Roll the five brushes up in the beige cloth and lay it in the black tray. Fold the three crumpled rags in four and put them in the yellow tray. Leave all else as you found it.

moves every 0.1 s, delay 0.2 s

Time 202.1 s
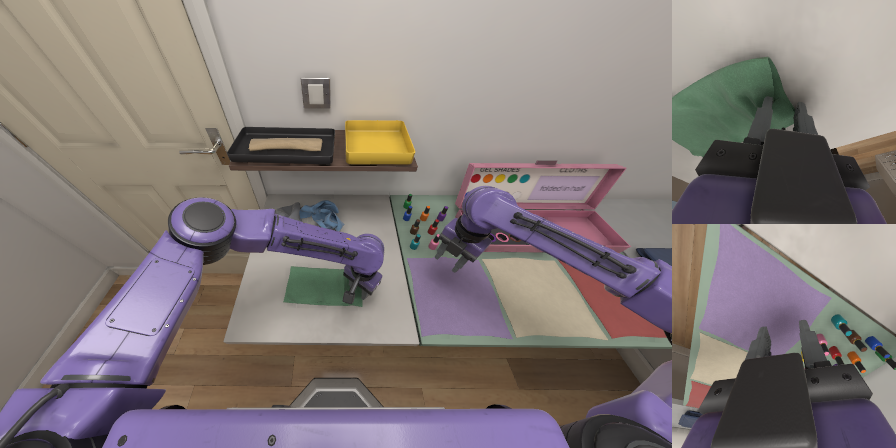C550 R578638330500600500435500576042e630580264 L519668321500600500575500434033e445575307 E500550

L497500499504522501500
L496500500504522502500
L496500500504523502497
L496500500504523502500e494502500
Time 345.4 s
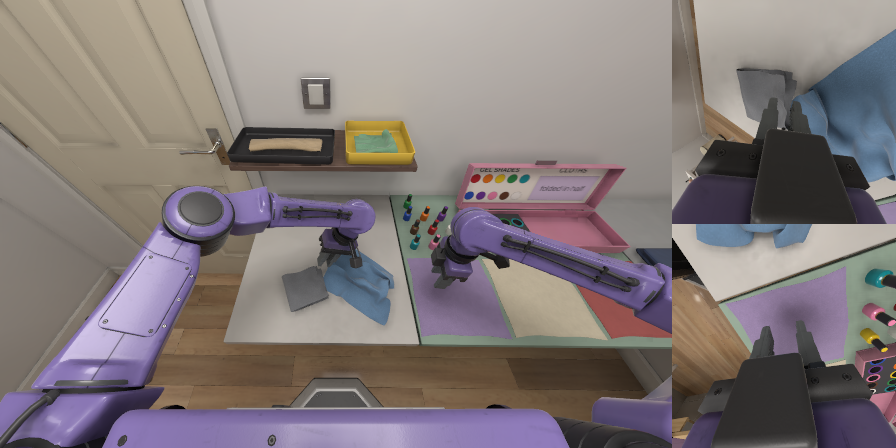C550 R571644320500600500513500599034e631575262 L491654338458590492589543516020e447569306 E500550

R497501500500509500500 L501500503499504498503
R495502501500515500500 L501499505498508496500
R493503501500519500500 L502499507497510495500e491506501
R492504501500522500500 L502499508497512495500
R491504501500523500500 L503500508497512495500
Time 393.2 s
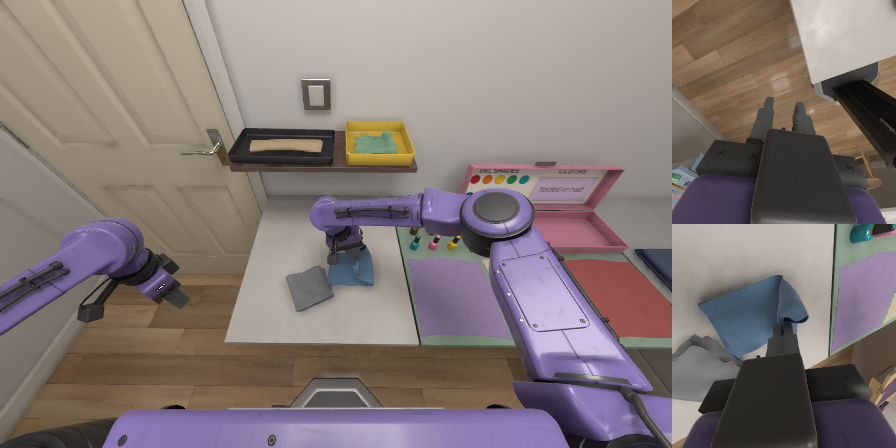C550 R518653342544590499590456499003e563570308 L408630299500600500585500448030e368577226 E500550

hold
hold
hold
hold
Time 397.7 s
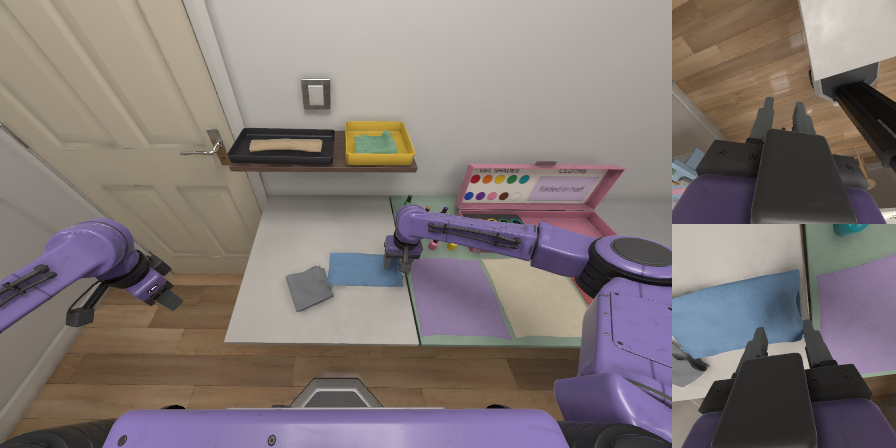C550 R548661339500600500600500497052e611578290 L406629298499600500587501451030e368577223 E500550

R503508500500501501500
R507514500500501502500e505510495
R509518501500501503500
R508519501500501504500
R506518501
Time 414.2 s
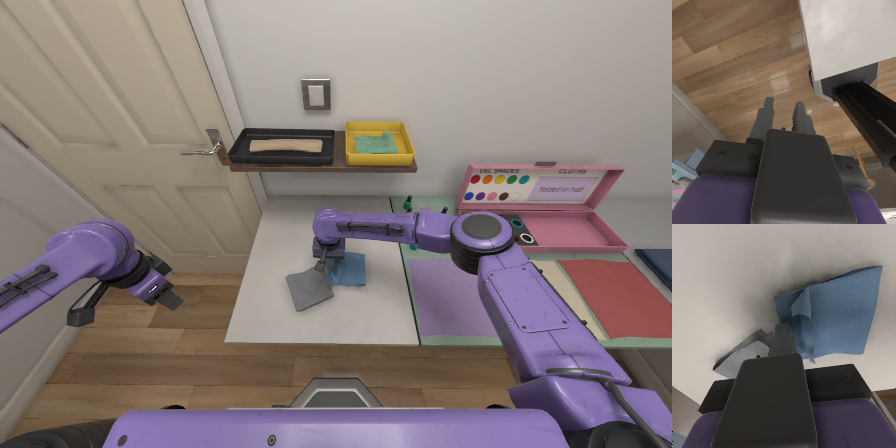C550 R496670344500600500600500494000e565584307 L406629298499600500587501451030e368577224 E500550

R501501492e504502500
R501500491e507500499
R502500491
R501500490
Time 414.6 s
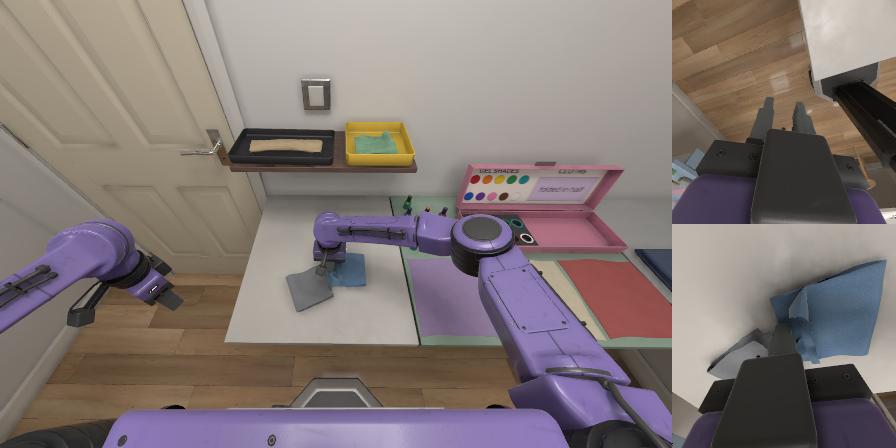C550 R496671342500600500600500494000e567585307 L406629298499600500587501451030e368577224 E500550

R501500490
R501500490
R501500490
R501499491
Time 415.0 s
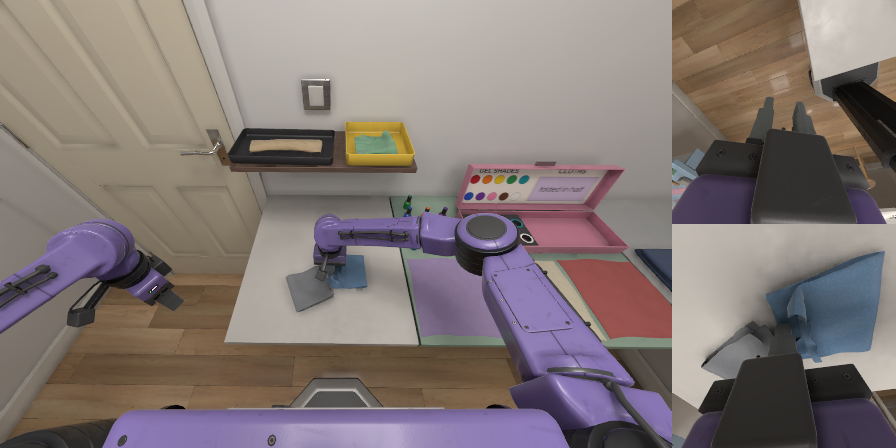C550 R497671339500600500600500494000e568584307 L406629298499600500587501451030e368577224 E500550

R501499491
R501499491
R500499490
R500498491
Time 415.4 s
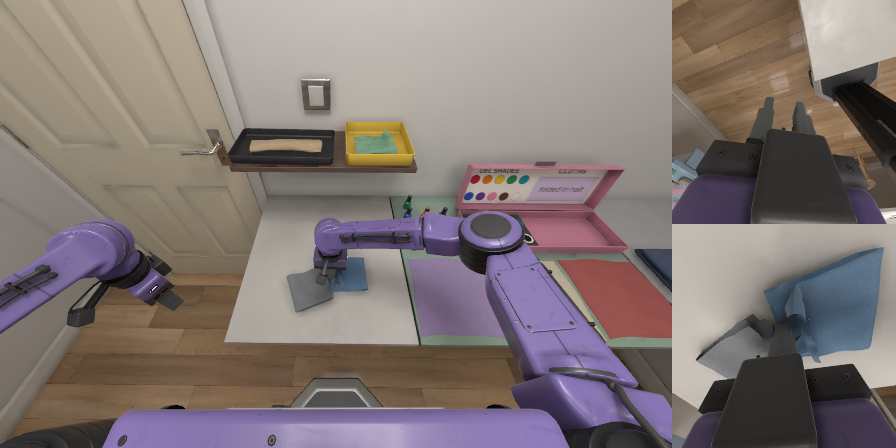C550 R497671335500600500600500494000e569583307 L406629298499600500587501451030e368577224 E500550

R500494493e503499500
R500489495
R500485497
R500484498
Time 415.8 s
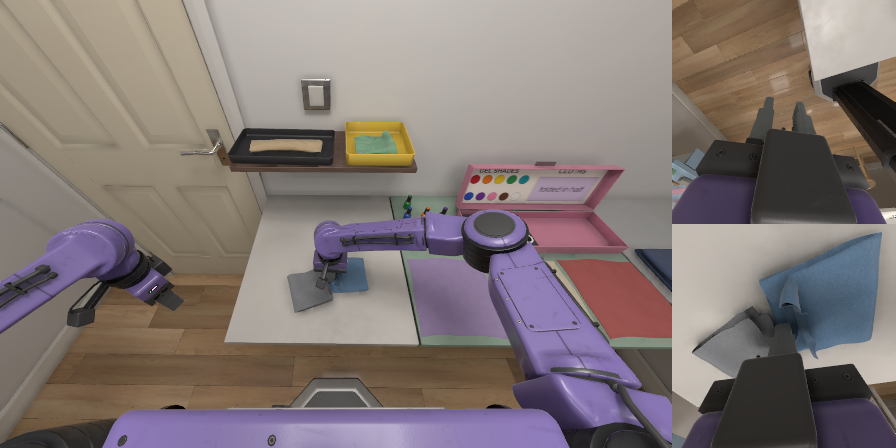C550 R497669333500600500600500494000e570582307 L406629298499600500587501451030e368577224 E500550

R500486499
R499490499
R499494500
hold
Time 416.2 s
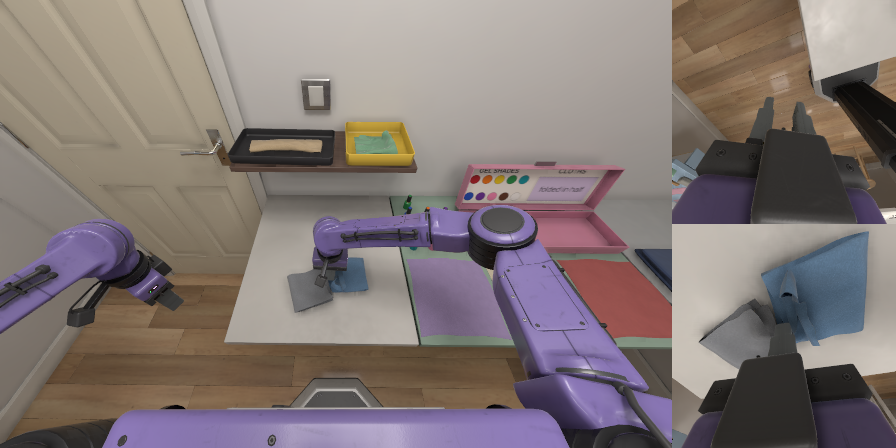C550 R497665332500600500600500494000e571579307 L406629298499600500587501451030e368577224 E500550

R500499500
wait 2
R504497502500496500500
R507493504500492500500
R513491507500486500500e513500498
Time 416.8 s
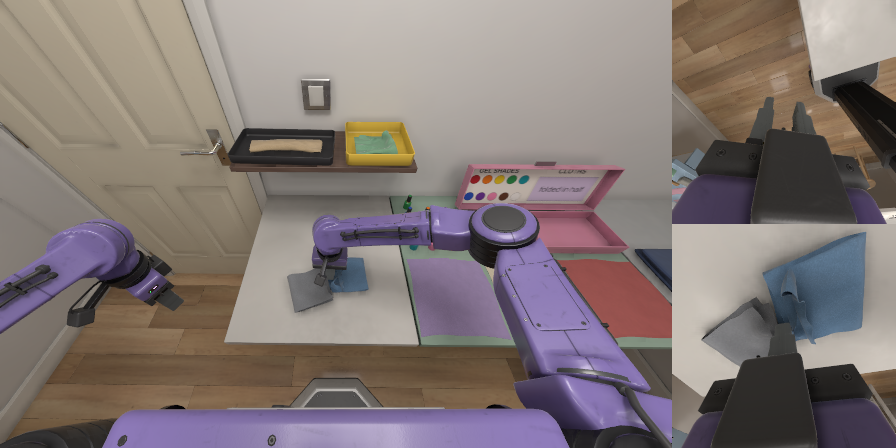C550 R497663332500600500600500494000e571578308 L406629298499600500587501451030e368577224 E500550

R519491508500482500500e518501497
R525495510500484499500e521502496
R529499511500489499500e522502495
R531504511500494499500
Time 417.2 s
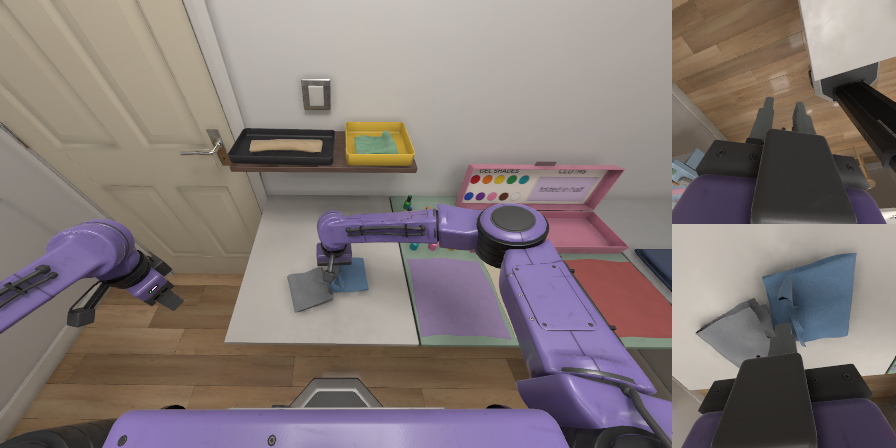C550 R501661334500600500600500508000e575578307 L406629298499600500587500451030e368577224 E500550

R529508510
R522513507
R513516504500500500500
R505517501
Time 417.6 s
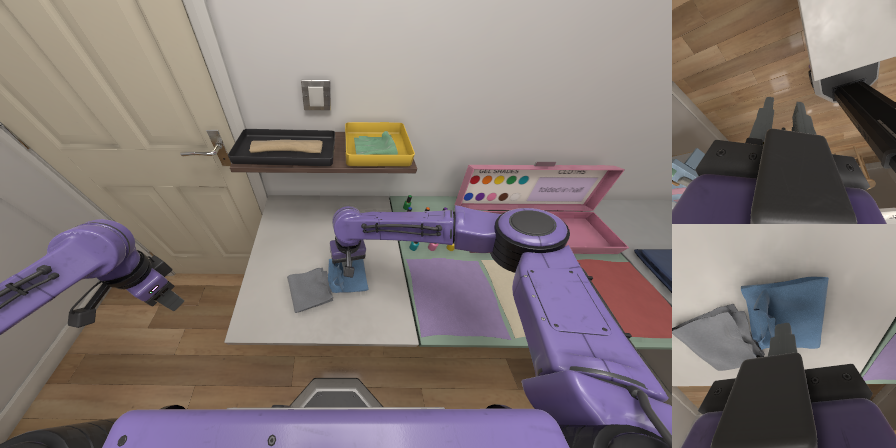C550 R512663338500600500598500518000e584580305 L406630298499600500587501451030e368577224 E500550

R501516500
R498511500
R495507499e495508501
R491503498
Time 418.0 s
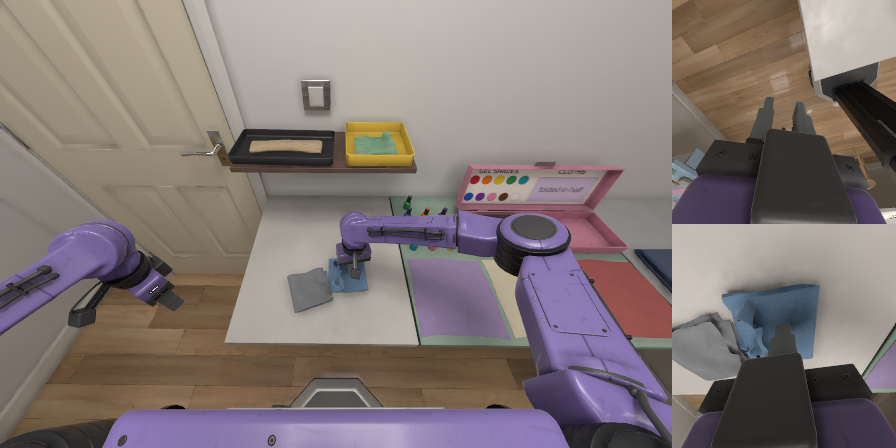C550 R514668339500600500598500518000e584582305 L406630298499600500587501451030e368577224 E500550

R489501498
R488499498
R488499498
R488500497
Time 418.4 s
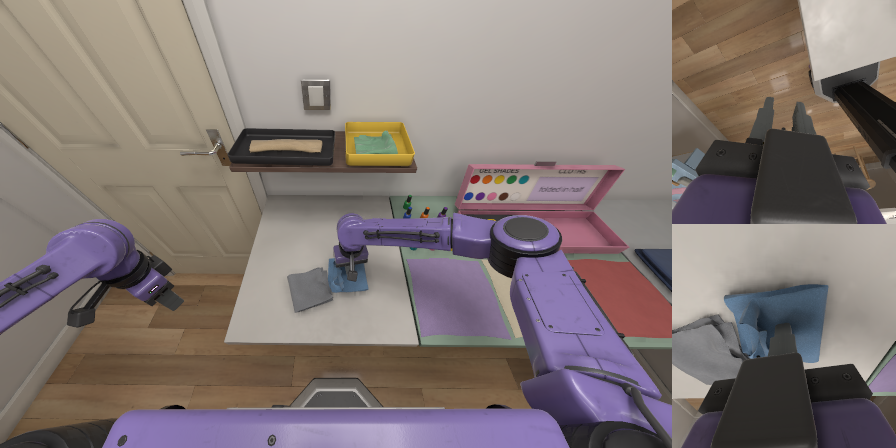C550 R511669338500600500598500518000e582583305 L406629298499600500587501451030e368577224 E500550

R487500497
R488500497
R487500498
R488500498
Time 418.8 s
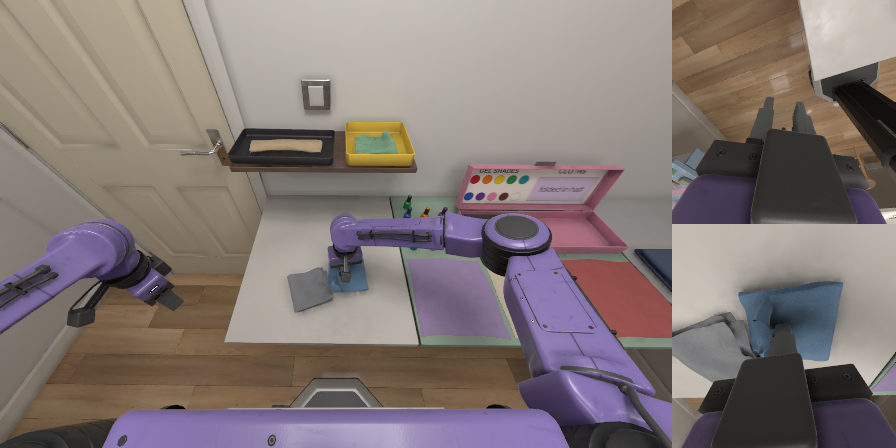C550 R507669337500600500598500518000e578583306 L406629298499600500587501451030e368577224 E500550

R488500498
R488501497e491504501
R489501498e491506501
R492503498
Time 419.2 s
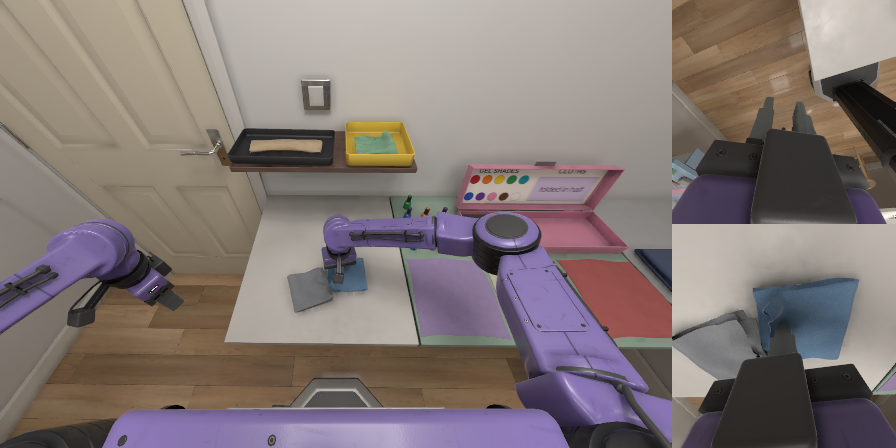C550 R502669336500600500598500518000e574583307 L406629298499600500587501451030e368577224 E500550

R496504499
R498505499
R499505500
R500503500
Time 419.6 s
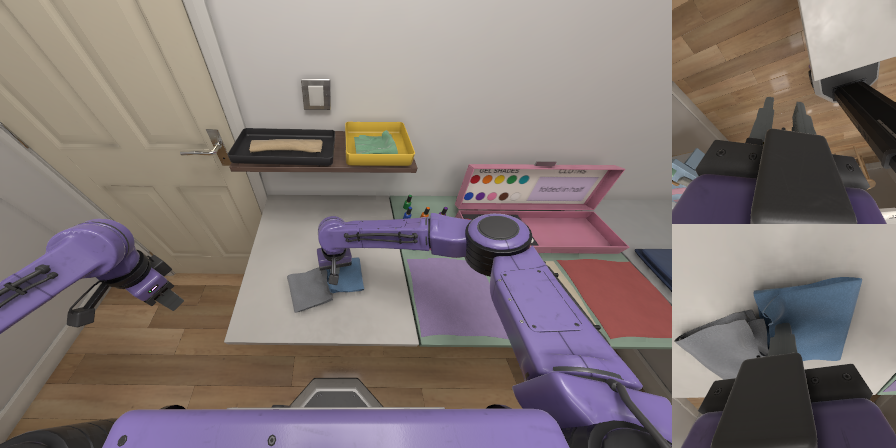C550 R500670336500600500598500518000e572584307 L406629298499600500587501451030e368577224 E500550

hold
hold
R500498500
R500495500
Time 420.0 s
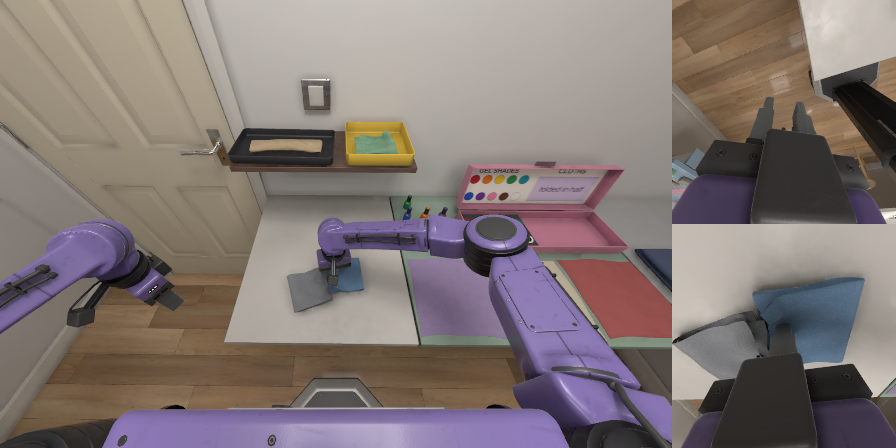C550 R500671336500600500598500518000e572585307 L406629298499600500587501451030e368577224 E500550

R500491500
R500487500
R502482500
R504479501
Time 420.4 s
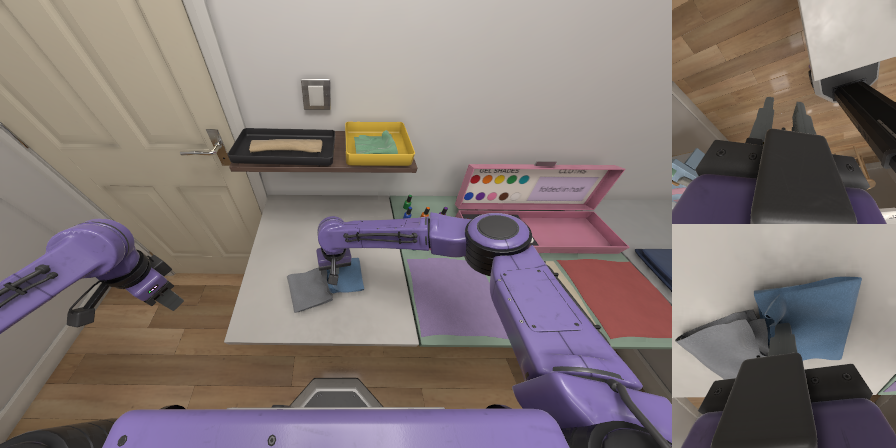C550 R499669336500600500598500518000e572584307 L406629298499600500587501451030e368577223 E500550

R505480501e507490500
R504484502e507494499
R502491501
hold
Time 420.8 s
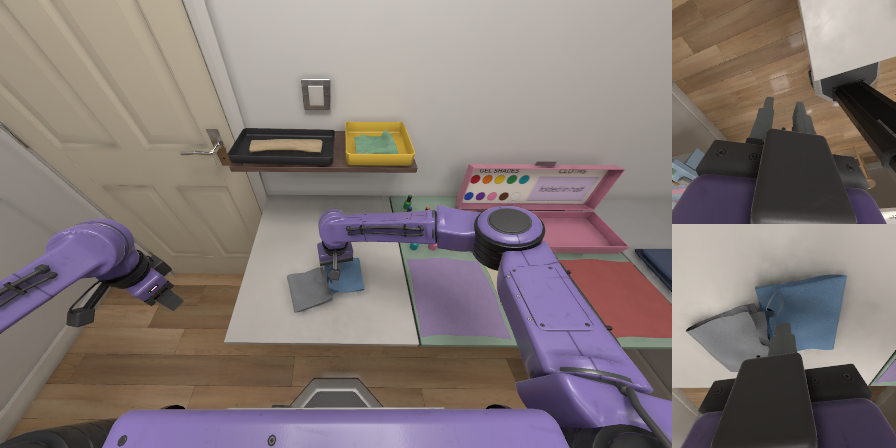C550 R501662336500600500598500518000e574579307 L406629298499600500587500451030e368576224 E500550

hold
hold
R494499497500499500510
R488499495500498499514
R478499491501496498500
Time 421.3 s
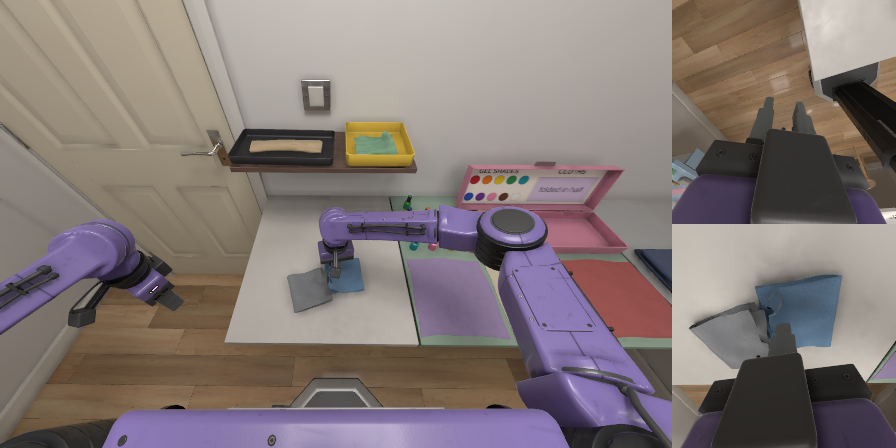C550 R501661336500600500598500518000e575580307 L406630298499600500587501451030e368577224 E500550

R471500488501495497509
R466500485501494496500e466500502
R465500484501494496510e464504501
R465500484501494497500
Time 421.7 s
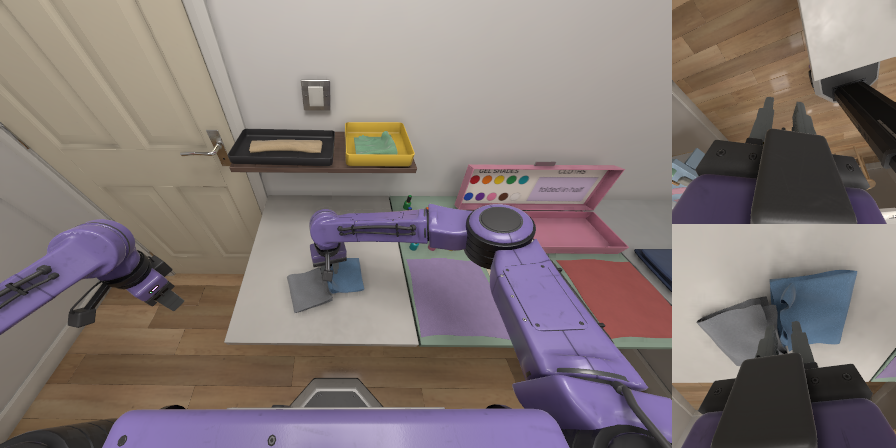C550 R495661334502600501598498522023e569579308 L406630298499600500587501451030e368577224 E500550

R466500484501494497505
R466500484501495497500
R466503483501496498503
R466507483e468509493
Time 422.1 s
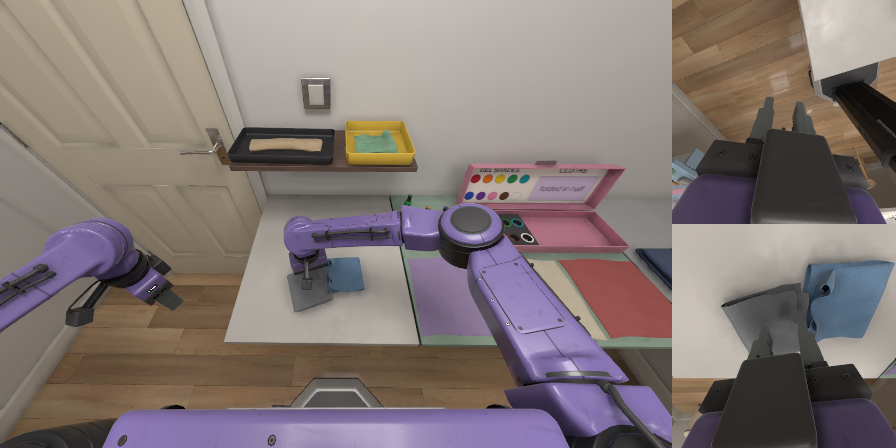C550 R483660328506600502596493529038e556579308 L406629298499600500587500451030e368577224 E500550

R469512484
R478519489
R488525494
R495523498
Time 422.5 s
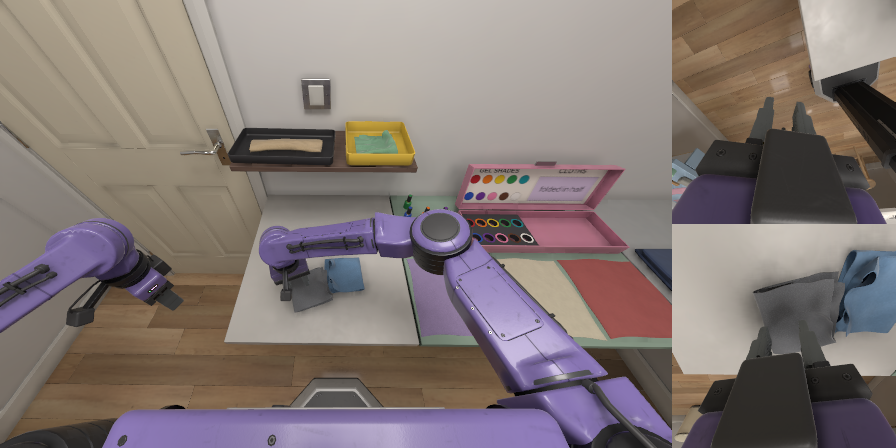C550 R471663323509600503594491532041e545581305 L406629298499600500587501451030e368577224 E500550

R499516499
R500509500
R500505500
hold
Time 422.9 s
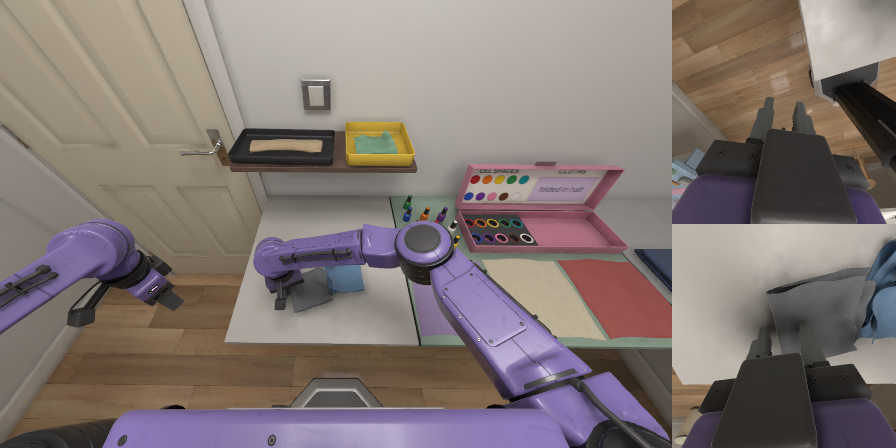C550 R468670321508600503594491532041e540586303 L406629298499600500587501451030e368577224 E500550

hold
hold
R502500500500500499497
hold
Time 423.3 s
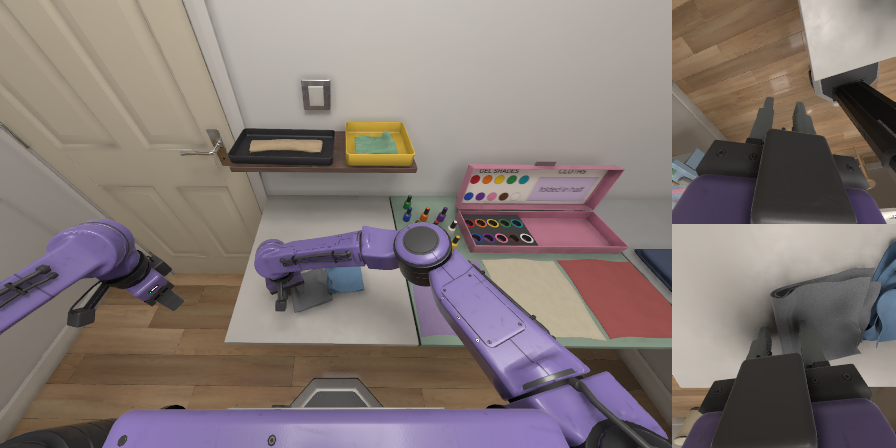C550 R468672321508600503594491532041e540586303 L406629298499600500587501451030e368577224 E500550

R503500501500500499494
R503500501500500499492
R503500501501500498500
R503500501501500498495
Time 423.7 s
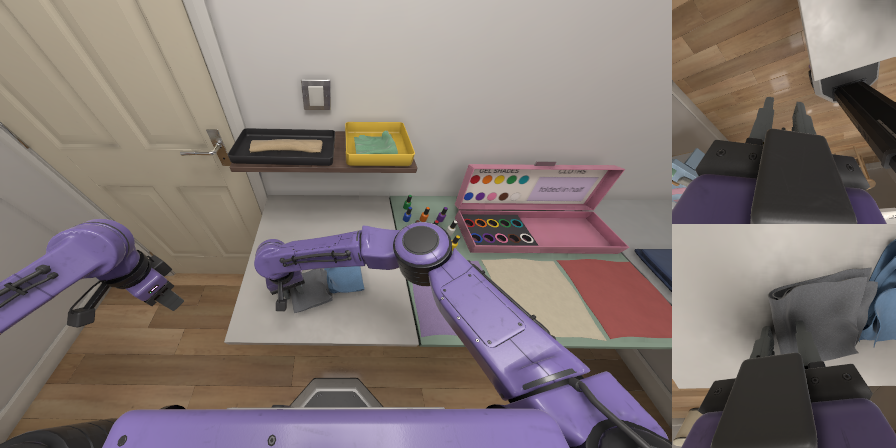C550 R469672321509600503594490532030e540586303 L406629298499600500587501451030e368577224 E500550

R503500501501500498500
R503500501501500498496e498503500
R503500501501500497500
R503500501501500497496
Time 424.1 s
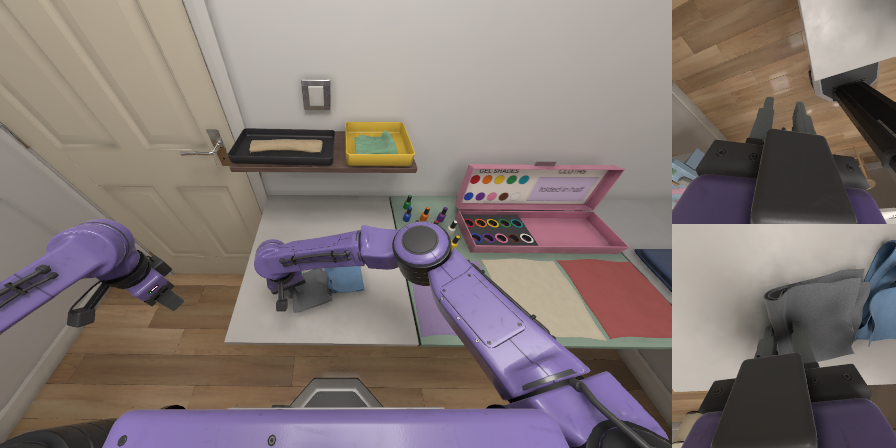C550 R470672321512599504594488532021e540586303 L406629298499600500587501451030e368577224 E500550

R504500501
R503500501500500499495
R503500501
R504501501500500500495
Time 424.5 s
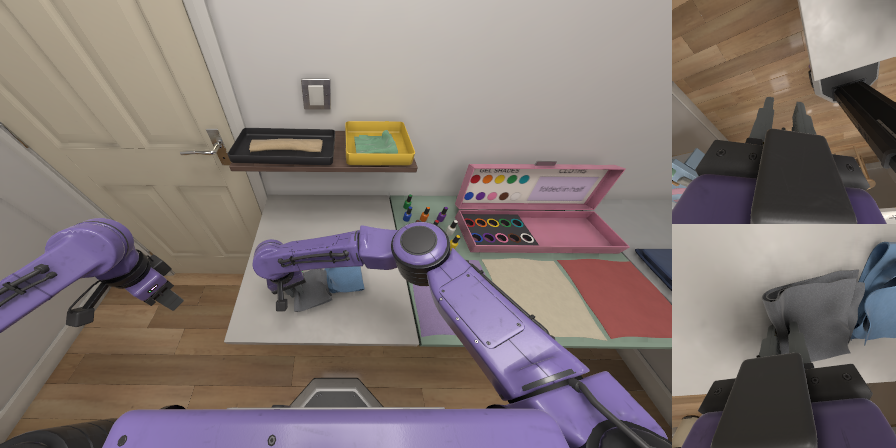C550 R471671322514599505594485532014e539586303 L406629298499600500587500451030e368577224 E500550

R504501501
R504501501
R503501501
R503501501500500500495
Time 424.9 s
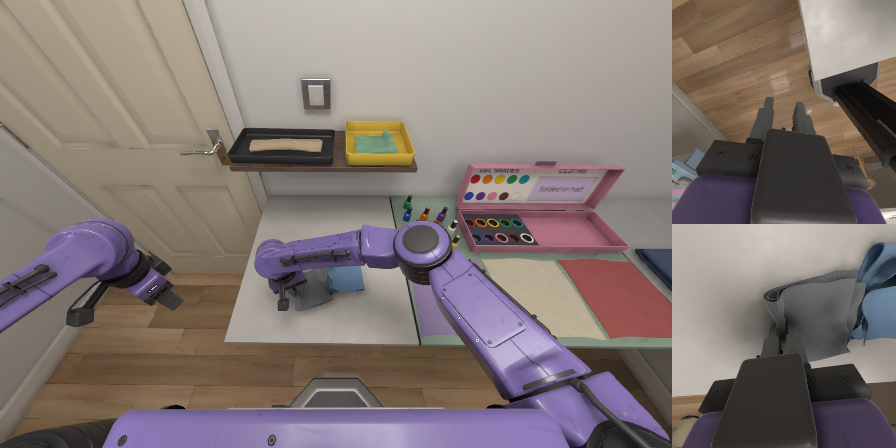C550 R472671322515599505594485532013e540585304 L406629298499600500587501451030e368577224 E500550

R502501501
hold
hold
hold
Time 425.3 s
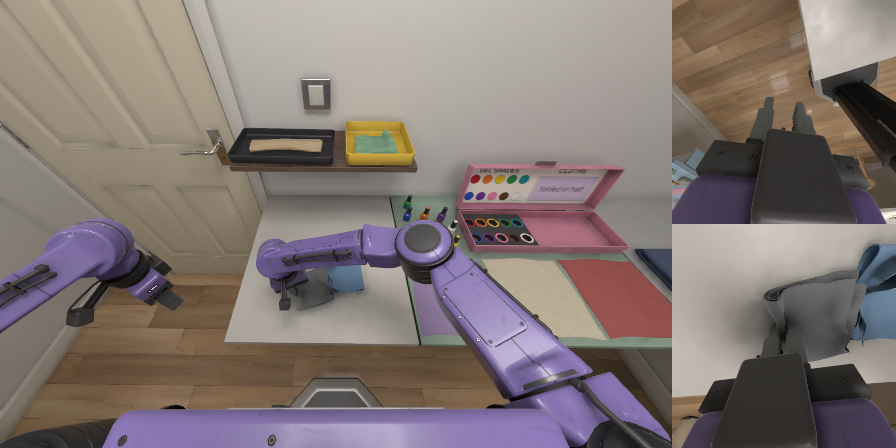C550 R472671322515599505594484532012e541585304 L406629298499600500587501451030e368577224 E500550

hold
R501501500
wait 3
R500498500499500501500
R500495500499500502500
R500491500499500504500
R501487501499500504500
R504481502499501503500e515492504
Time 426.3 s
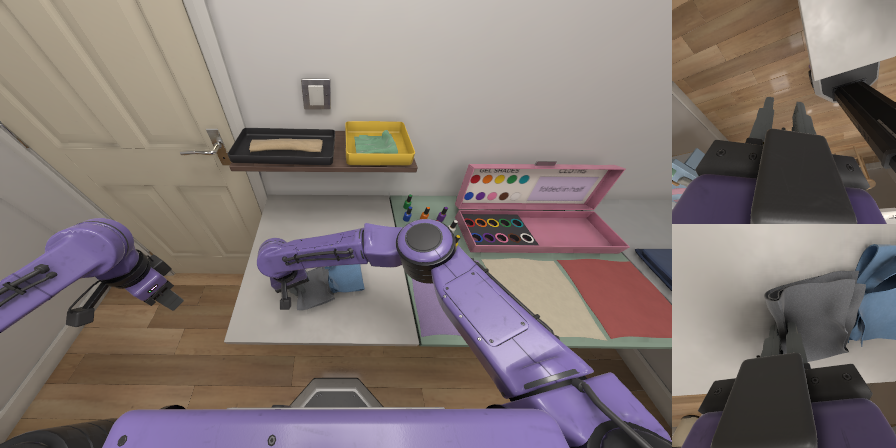C550 R473670323514599505594485532012e541585304 L406629298499600500587501451030e368577224 E500550

R507477503
R510475503
R512476504499502500500
R514476504499502501500
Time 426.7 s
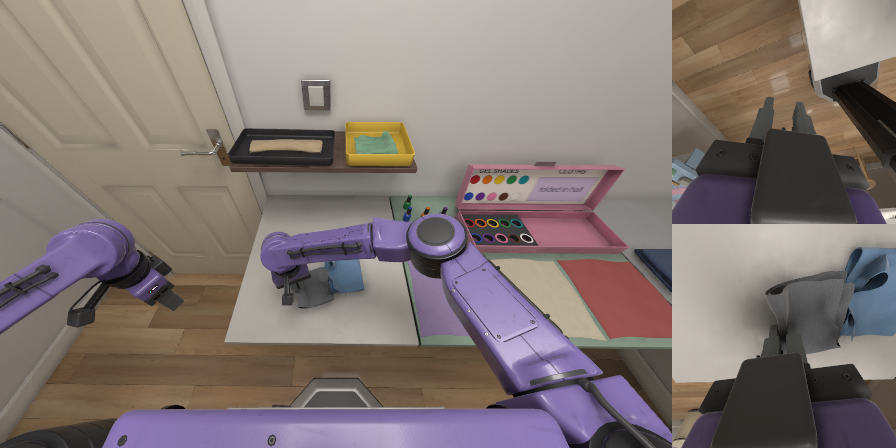C550 R474665323510599504594489531012e546583306 L406630298499600500587501451030e368577224 E500550

R516477506499502502500
R517479506499502504500e527491505
R519482507498503505500
R520484507498503506500
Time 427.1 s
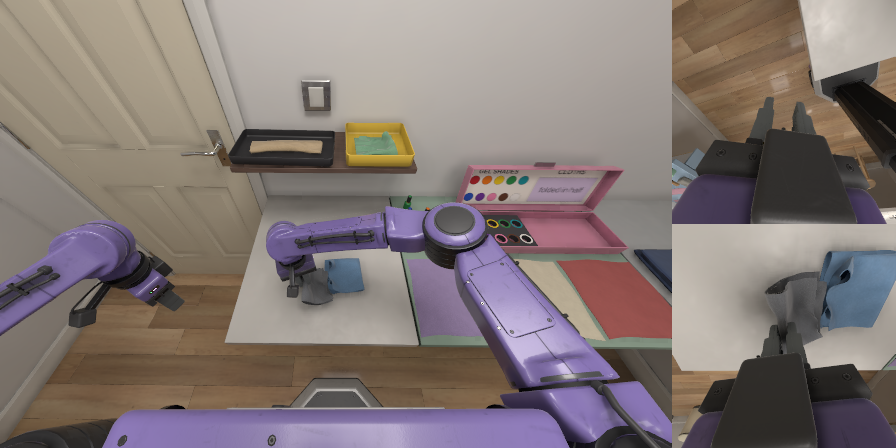C550 R478657325509600503595491530012e552577307 L406630298499600500587500451030e368577224 E500550

R521485507498504506500
R522487506498504506500
R522488506498505507500
R520491505498505506500
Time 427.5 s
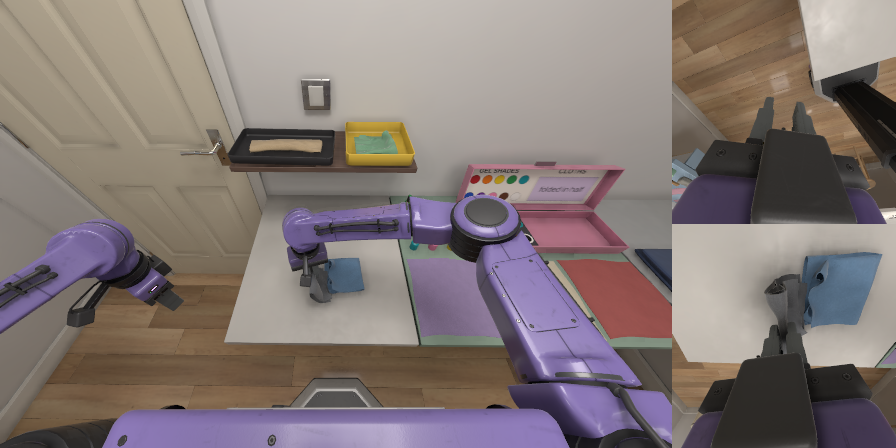C550 R485651327502600501596498526012e562574308 L406629298499600500587501451030e368577223 E500550

R516494504498504505500e525502497
R510497503499502503500
hold
hold
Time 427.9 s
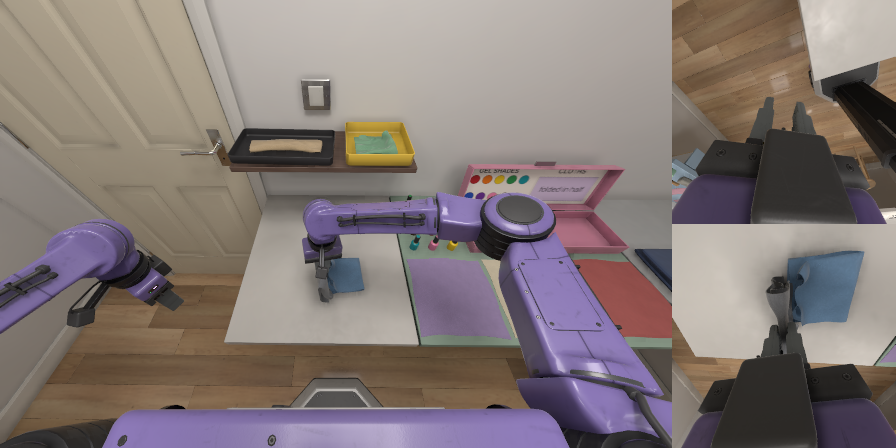C550 R491647329494600499598506521012e573572307 L406629298499600500587501451030e368577224 E500550

hold
hold
R502497501500501501500
R505493502499502503500
